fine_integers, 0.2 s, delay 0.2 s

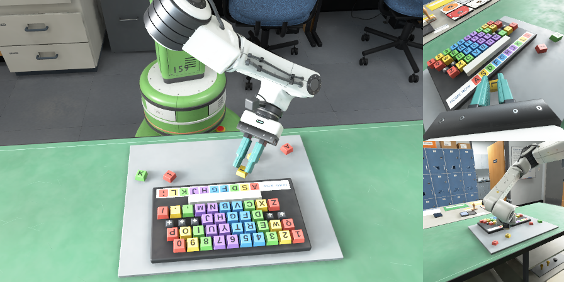R 759 -6 53, 54 -57 -61, -73 -69 0, 21. Base. Camera 1290 -223 722, -67 18 -72, 26 97 0
75942,-558,5314,23369,-10073,11497,2078,0,0,0

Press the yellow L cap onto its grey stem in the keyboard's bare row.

78715,-4888,9291,27883,-3890,11382,1531,12,3,1
